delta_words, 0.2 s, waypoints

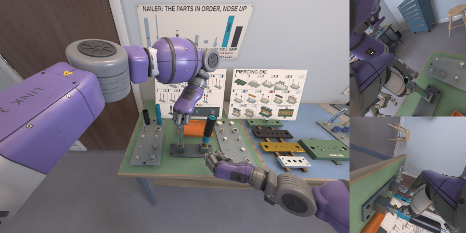R 146 410 236, -21 34 92, -97 0 -23, 18, tips 15 24 124, 15 70 126, 6 44 74, -10 40 66. L 27 313 316, 0 100 0, 55 0 84, 14, tips 15 -32 125, 24 -60 126, 6 -60 126, -10 -41 66. Base. Head 10 42. Camera 1295, 0 67 74, 100 0 0

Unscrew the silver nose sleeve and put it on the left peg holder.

R close 1t500500500i500500500m500500500r500500500 L right 0 tipaway 0 close 14t500494499i499503499m500503499r500500500
